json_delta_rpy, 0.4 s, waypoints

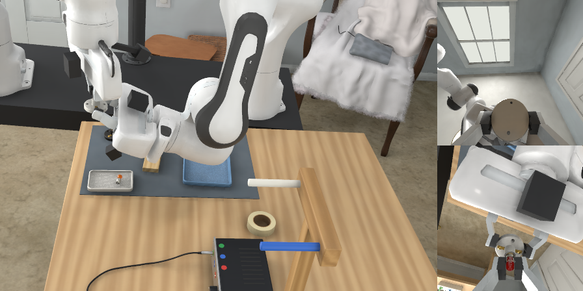R 473 -6 238, 0 1 -100, 88 48 0, 9. L 472 1 203, 11 -92 38, 99 13 1, 44. Camera 1365 170 784, -81 7 -59, 0 99 11

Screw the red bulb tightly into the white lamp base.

{"right": {"position": {"x": -0.7, "y": 0.5, "z": 0.4}, "rotation": {"roll": -0.1, "pitch": 0.2, "yaw": -2.6}, "grip": 0.30}, "left": {"position": {"x": 0.5, "y": 0.2, "z": -0.3}, "rotation": {"roll": 0.1, "pitch": 0.0, "yaw": 0.1}, "grip": 0.42}}
